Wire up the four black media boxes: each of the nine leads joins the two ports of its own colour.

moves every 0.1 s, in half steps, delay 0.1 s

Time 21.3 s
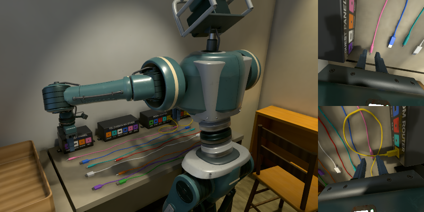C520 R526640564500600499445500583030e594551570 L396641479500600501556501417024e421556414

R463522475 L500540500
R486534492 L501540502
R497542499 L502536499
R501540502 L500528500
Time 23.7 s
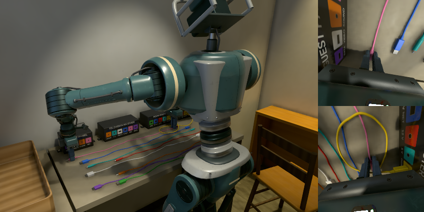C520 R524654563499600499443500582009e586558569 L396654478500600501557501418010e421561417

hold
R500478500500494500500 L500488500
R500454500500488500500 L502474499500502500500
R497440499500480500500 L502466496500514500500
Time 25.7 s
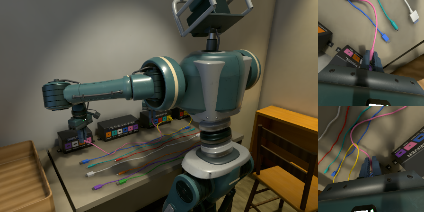C520 R490634542500600499400500495009e557550562 L409634487500600501457501410010e420555415

R449502467500466500500 L526506524500536500500
R449502467500466500500 L523508524500536500500
R448504470500466500500 L520510526500536500500
R447506473500466500500 L511514523500536500500
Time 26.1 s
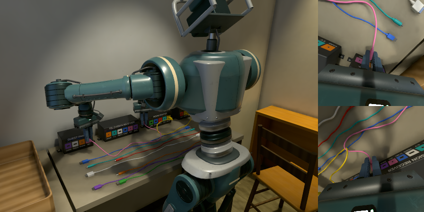C520 R478635535500600499405500469009e546553556 L415635492500600501434501425010e420556420

R446510476498466501500 L504520523500536500500
R452520489499468503500 L495526519500526500500
R461532504501472502500 L491530517500514500500
R476538510501482502500 L493528511500506500500
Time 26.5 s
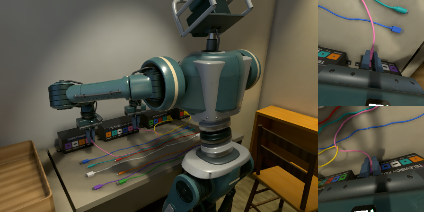C520 R468638531500600499415499447009e537557548 L415640497500600501419500441010e420558425

R487536510 L496522505
R493522511 L498514501
R496508509
hold
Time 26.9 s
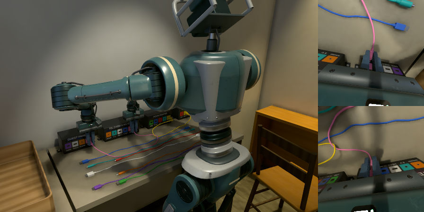C520 R465645532500600499418499442009e534563543 L414644498500600501418500442010e420560428

hold
R496498514 L497500506
R495500519 L494500513
R494498522503502501500 L496500509500502500500
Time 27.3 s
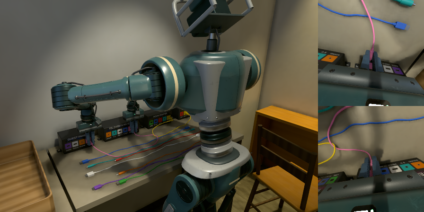C520 R465645533500600499418499442009e534563543 L414644499500600501418500442010e420560429

R497498511 L498500504
R495498507 L498500504
R493498511 L496500509
R492498514 L493502511
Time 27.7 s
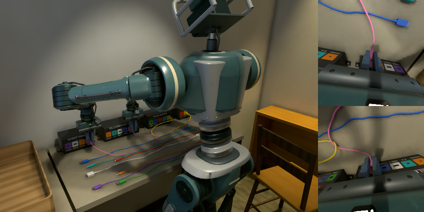C520 R464645535500600499418500443010e534563543 L413644500500600501418500443010e420560430

R492498514 L491502512
R488500516503500501500 L488500516503500501500
R485500522504500502500 L484500523505500504500
R485502525505500504500 L481502527507500505500
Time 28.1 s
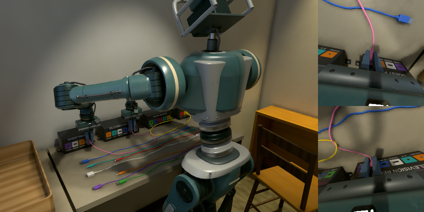C520 R462645538500600500418500442010e532564541 L412644502500600501418501443010e420561432

R483500526505500504500 L480502530507500505500e501496513
R483500526505500504500 L479502528507500505500
hold
hold
